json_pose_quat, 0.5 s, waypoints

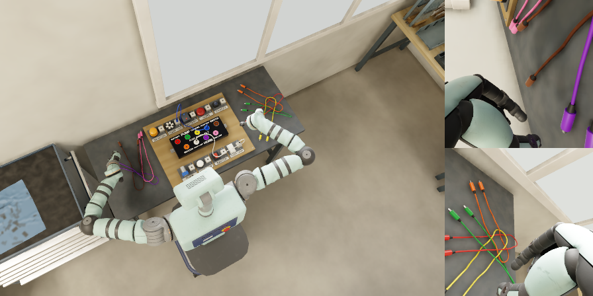R 358 -500 1061, -17 -19 -97, 77 -64 0, 11, tips 13 23 104, 13 56 105, 5 37 63. L 591 300 882, 54 41 -74, -61 79 0, 10, tips 13 -23 104, 13 -55 105, 5 -36 62. Base. Camera -148 141 2694, 26 -22 -94, -47 -88 7
{"right": {"position": [0.358, -0.500, 1.061], "rotation": [0.053, 0.899, 0.419, -0.118], "gripper": 0.011, "thumb": [0.013, 0.023, 0.104], "index": [0.013, 0.056, 0.105], "middle": [0.005, 0.037, 0.063]}, "left": {"position": [0.591, 0.300, 0.882], "rotation": [0.345, -0.301, 0.881, 0.117], "gripper": 0.010, "thumb": [0.013, -0.023, 0.104], "index": [0.013, -0.055, 0.105], "middle": [0.005, -0.036, 0.062]}, "base": [0.000, 0.000, 0.000]}

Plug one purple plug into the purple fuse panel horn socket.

{"right": {"index": [0.013, 0.056, 0.106]}, "left": {"position": [0.590, 0.296, 0.829], "rotation": [0.374, -0.315, 0.861, 0.138], "gripper": 0.009, "thumb": [0.014, -0.023, 0.104], "index": [0.013, -0.056, 0.105]}}
